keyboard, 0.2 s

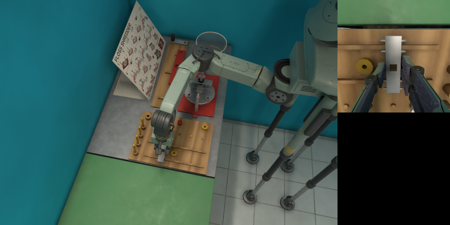R -28 1174 553, -1 100 0, -98 -1 22, 28. Base. Camera 2009, 0 84 54, 100 0 0

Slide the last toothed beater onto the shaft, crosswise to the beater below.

> x11
